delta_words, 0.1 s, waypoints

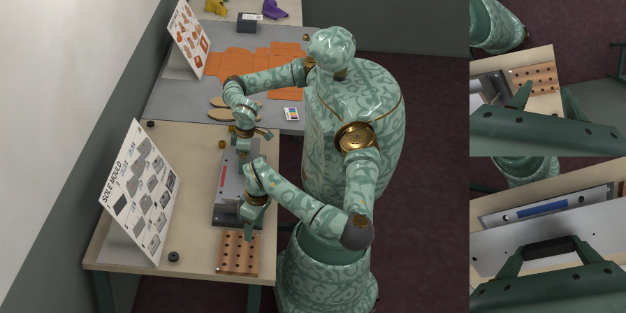R 69 1130 1435, -1 100 -1, -9 -1 -100, 90. L 94 1091 1069, 0 100 -1, -48 -1 -87, 59. Base. Camera 1262, 2 61 79, 100 -4 0

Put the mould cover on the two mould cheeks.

R right 1 up 4 tipaway 0 close 10 L right 0 tipaway 0 B500500500
